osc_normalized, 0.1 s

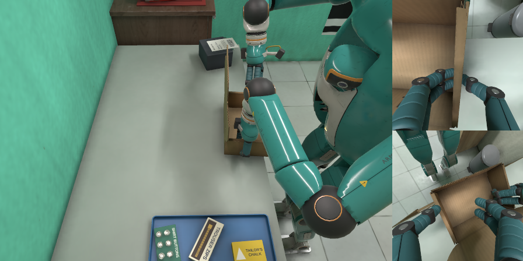R 307 -94 916, -11 33 -94, 39 88 26, 64, tips 0 -41 145, 12 40 147, -12 40 147. L 362 80 828, 4 -3 -100, 7 100 -3, 5, tips 0 11 144, 12 -11 145, -12 -11 145. Base. Camera 514 585 1500, -1 -65 -76, -100 2 0

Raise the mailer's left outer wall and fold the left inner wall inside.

[-0.023, 0.030, 0.003, 0.097, 0.061, -0.106, -0.01, 0.000, 0.000, 0.000, 0.000, 0.000, 0.000, 0.000, 0.000, 0.000, 0.000, 0.000, 0.000, 0.000, 0.000, 0.000, 1.00, 0.000, 0.000, 0.000, 0.000, 0.000, 0.000, 0.000, 0.000, 0.006, 0.000, 0.000, 0.000]
